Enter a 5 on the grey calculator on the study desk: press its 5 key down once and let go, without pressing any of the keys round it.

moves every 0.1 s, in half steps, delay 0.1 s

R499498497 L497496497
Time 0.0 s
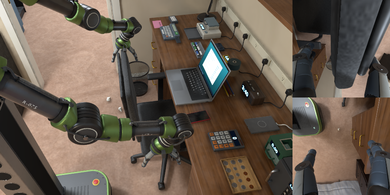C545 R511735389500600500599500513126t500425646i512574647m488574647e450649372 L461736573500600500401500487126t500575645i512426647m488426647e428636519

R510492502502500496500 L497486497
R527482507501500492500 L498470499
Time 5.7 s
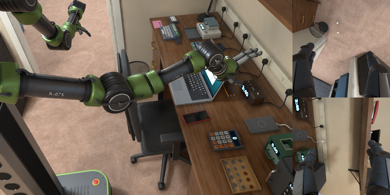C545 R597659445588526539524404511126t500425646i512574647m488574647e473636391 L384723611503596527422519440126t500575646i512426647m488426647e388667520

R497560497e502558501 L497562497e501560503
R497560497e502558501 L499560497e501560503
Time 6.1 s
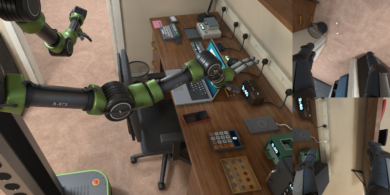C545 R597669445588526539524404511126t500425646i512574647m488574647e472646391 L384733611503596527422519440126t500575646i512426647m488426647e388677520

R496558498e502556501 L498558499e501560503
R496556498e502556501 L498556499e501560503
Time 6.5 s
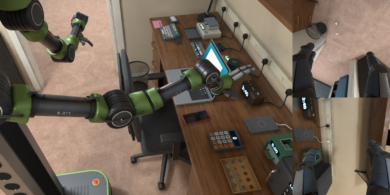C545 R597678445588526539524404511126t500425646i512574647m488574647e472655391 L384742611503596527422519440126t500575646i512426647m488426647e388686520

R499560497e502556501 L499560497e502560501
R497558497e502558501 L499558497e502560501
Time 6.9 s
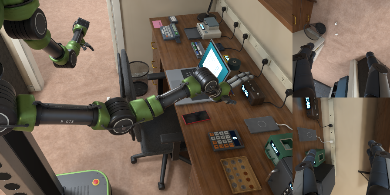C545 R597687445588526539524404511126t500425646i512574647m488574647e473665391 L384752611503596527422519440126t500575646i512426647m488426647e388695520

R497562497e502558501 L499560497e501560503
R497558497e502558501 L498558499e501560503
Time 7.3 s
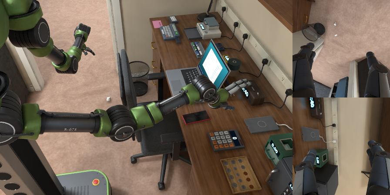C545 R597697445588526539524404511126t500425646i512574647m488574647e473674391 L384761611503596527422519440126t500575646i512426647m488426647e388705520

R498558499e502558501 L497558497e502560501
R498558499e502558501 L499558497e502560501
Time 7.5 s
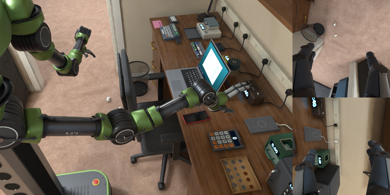C545 R597702445588526539524404511126t500425646i512574647m488574647e473679391 L384766611503596527422519440126t500575646i512426647m488426647e388709520

R498560499e502558501 L499562497e502560501
R497560497e502558501 L499562497e502560501
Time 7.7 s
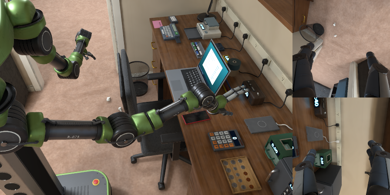C545 R597706445588526539524404511126t500425646i512574647m488574647e473683391 L384770611503596527422519440126t500575646i512426647m488426647e388714520

R497560497e502558501 L499560497e501558503
R497556497e502556501 L499556497e501558503
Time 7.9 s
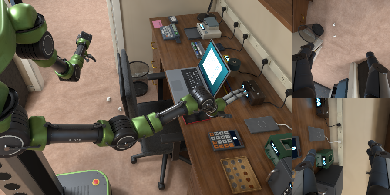C545 R597711445588526539524404511126t500425646i512574647m488574647e473688391 L384775611503596527422519440126t500575646i512426647m488426647e388719520

R497556497e502556501 L498556499e501558503
R499556497e502556501 L498556499e501558503
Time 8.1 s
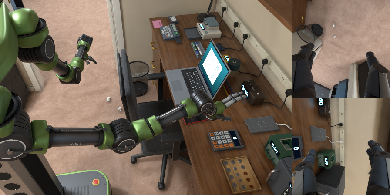C545 R597716445588526539524404511126t500425646i512574647m488574647e473693391 L384780611503596527422519440126t500575646i512426647m488426647e388723520

R499558497e502558501 L498558499e501560503
R498562499e502560501 L499562497e502562501
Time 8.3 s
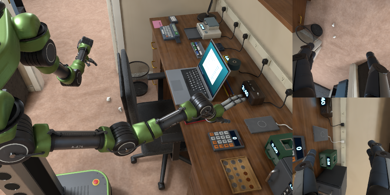C545 R597721445588526539524404511126t500425646i512574647m488574647e473700391 L384785611503596527422519440126t500575646i512426647m488426647e388730520

R496564498e502560501 L499562497e502562501
R496560498e502560501 L499560497e502560501
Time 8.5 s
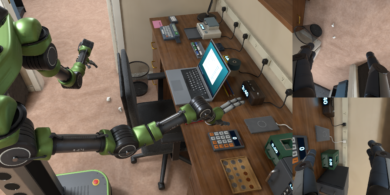C545 R597725445588526539524404511126t500425646i512574647m488574647e473702391 L384789611503596527422519440126t500575646i512426647m488426647e388733520

R497554497e502558501 L498554499e502560501
R499546497e502556501 L498546499e501560503
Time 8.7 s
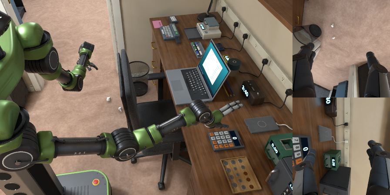C545 R597730445588526539524404511126t500425646i512574647m488574647e473707391 L384794611503596527422519440126t500575646i512426647m488426647e388738520

R499536497e504546502 L498536499e501550503
R499526497e502532501 L499526497e502536501
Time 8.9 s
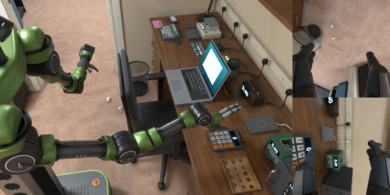C545 R597734445588526539524404511126t500425646i512574647m488574647e473712391 L384798611503596527422519440126t500575646i512426647m488426647e388742520

R499516497 L499516497
hold
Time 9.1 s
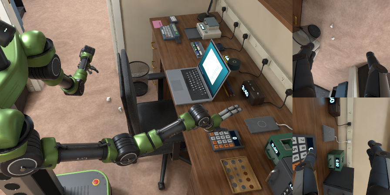C545 R597736445588526539524404511126t500425646i512574647m488574647e473715391 L384800611503596527422519440126t500575646i512426647m488426647e388746520

hold
hold
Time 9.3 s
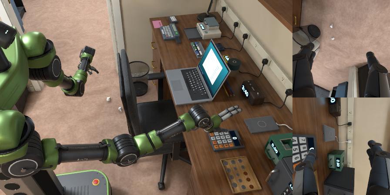C545 R597737445588526539524404511126t500425646i512574647m488574647e473716391 L384801611503596527422519440126t500575646i512426647m488426647e388747520

hold
R496500498
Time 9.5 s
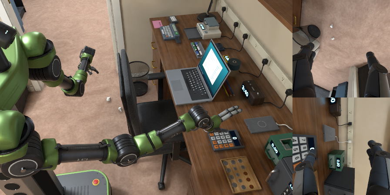C545 R597737445588526539524404511126t500425646i512574647m488574647e473716391 L384802611503596527422519440126t500575646i512426647m488426647e388747520

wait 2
R496522500
R494546504
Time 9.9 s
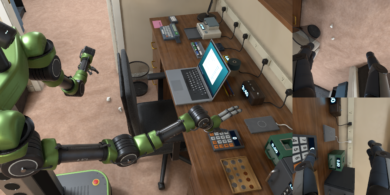C545 R597737445588526539524404511126t500425646i512574647m488574647e473716391 L384802611503596527422519440126t500575646i512426647m488426647e388747520

R494564504
R496564505
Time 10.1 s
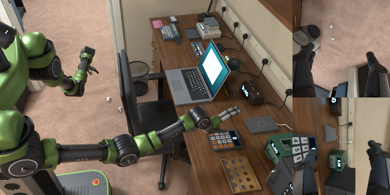C545 R597740445588526539524404511126t500425646i512574647m488574647e472716391 L384802611503596527422519440126t500575646i512426647m488426647e388747520

R497554503
R496542500
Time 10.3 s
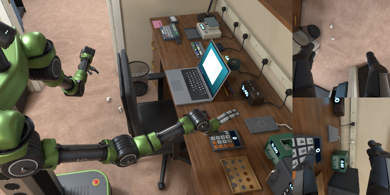C545 R597745446588526539524404511126t500425646i512574647m488574647e472717391 L384802611503596527422519440126t500575646i512426647m488426647e388747520

R496530498 L498498499
R496520498
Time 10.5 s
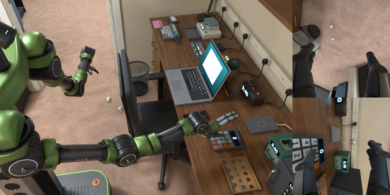C545 R596749446588526539524404511126t500425646i512574647m488574647e472717391 L384802611503596527422519440126t500575646i512426647m488426647e388747520

hold
R499504497
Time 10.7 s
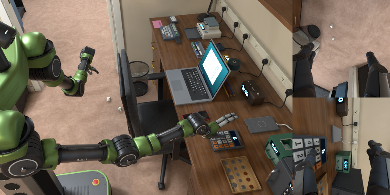C545 R596751446589526539524403511126t500427646i512574647m488574647e472717391 L384802611503596527422519440126t500575646i512426647m488426647e388747520

R499482497t500496499
R499454497t500495498
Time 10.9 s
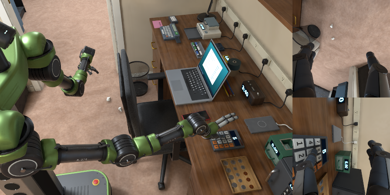C545 R596751446588526539524404511126t500428647i512574647m488574647e472717391 L384802611503596527422519440126t500575646i512426647m488426647e388747520

R495418496t500495498
R488392493
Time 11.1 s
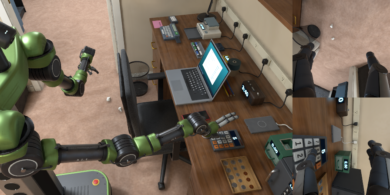C545 R596749446588527539524404511126t500426646i512574647m488574647e472717391 L384802611503596527422519440126t500575646i512426647m488426647e388747520

R475378487t500501500
R466380483
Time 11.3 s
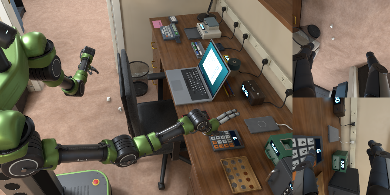C545 R596742446588526539524404511126t500424645i512574647m488574647e472717391 L384802611503596527422519440126t500575646i512426647m488426647e388747520

R462398482
R464420483
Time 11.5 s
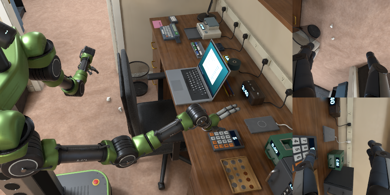C545 R594733445588526539524404511126t500425645i512574647m488574647e471718391 L384802611503596527422519440126t500575646i512426647m488426647e388747520

R475450487
R484472491
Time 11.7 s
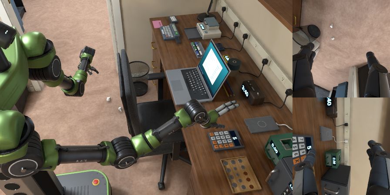C545 R591726444588526539524404511126t500425645i512574647m488574647e470720391 L384802611503596527422519440126t500575646i512426647m488426647e388747520

hold
hold
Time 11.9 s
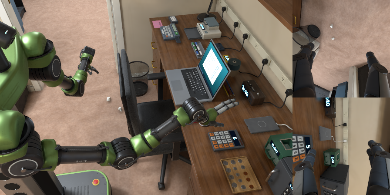C545 R589723443588526539524404511126t500425645i512574647m488574647e470721390 L384802611503596527422519440126t500575646i512426647m488426647e388747520

hold
hold
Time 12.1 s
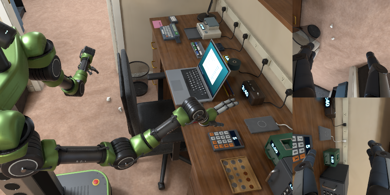C545 R589723443588526539524404511126t500425645i512574647m488574647e470721390 L384802611503596527422519440126t500575646i512426647m488426647e388747520

R498498499
hold
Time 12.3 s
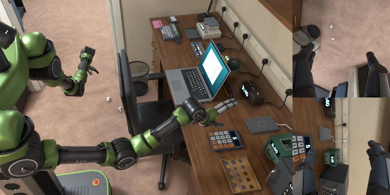C545 R589723443588526539524404511126t500425645i512574647m488574647e470721390 L384802611503596527422519440126t500575646i512426647m488426647e388747520

hold
hold
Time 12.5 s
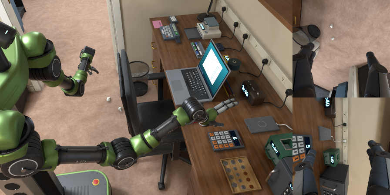C545 R589723443588526539524404511126t500425645i512574647m488574647e470721390 L384802611503596527422519440126t500575646i512426647m488426647e388747520

hold
hold
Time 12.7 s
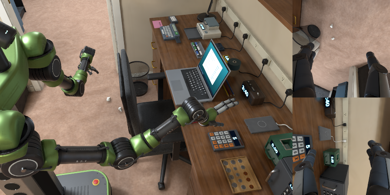C545 R589723443588526539524404511126t500425645i512574647m488574647e470721390 L384802611503596527422519440126t500575646i512426647m488426647e388747520

done
